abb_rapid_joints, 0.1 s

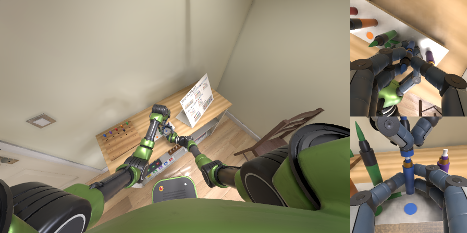R joints -11 4 50 107 -60 -35, 564 7 65, 88 46 -10, 46 -89 1, 8, tips 0 -12 144, 12 13 146, -12 13 146. L joints -24 17 81 6 -66 163, 572 5 124, -7 13 -99, 77 -62 -14, 3, tips 0 10 144, 12 -12 146, -12 -8 146. Torso joints 747. Base. Camera 103 -11 939, 53 -8 -84, -15 -99 0
T_ROB_R: MoveAbsJ [-11.2,4.4,50.2,106.7,-60.2,-34.9], vmax, fine, tool0;
T_ROB_R: g_MoveTo 7.9;
T_ROB_R: Set_thumb [0.0,-11.9,144.4];
T_ROB_R: Set_index [11.5,13.0,146.3];
T_ROB_R: Set_middle [-11.5,13.2,145.9];
T_ROB_L: MoveAbsJ [-24.0,17.5,80.9,5.9,-66.5,162.7], vmax, fine, tool0;
T_ROB_L: g_MoveTo 3.0;
T_ROB_L: Set_thumb [0.0,10.1,144.1];
T_ROB_L: Set_index [11.5,-11.7,146.2];
T_ROB_L: Set_middle [-11.5,-8.3,146.1];
Set_torso [747.1];
Set_base [0.0,0.0,0.0];

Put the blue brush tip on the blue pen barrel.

T_ROB_R: g_MoveTo 0.0;
T_ROB_R: Set_thumb [0.0,10.6,132.8];
T_ROB_R: Set_index [11.5,-7.0,137.3];
T_ROB_R: Set_middle [-11.5,-5.2,137.4];
T_ROB_L: MoveAbsJ [-24.0,17.5,79.8,6.2,-65.4,162.0], vmax, fine, tool0;
T_ROB_L: g_MoveTo 0.0;
T_ROB_L: Set_thumb [0.0,0.5,140.2];
T_ROB_L: Set_index [11.5,-1.0,141.6];
T_ROB_L: Set_middle [-11.5,-1.3,143.3];
Set_base [-0.1,-0.2,0.0];
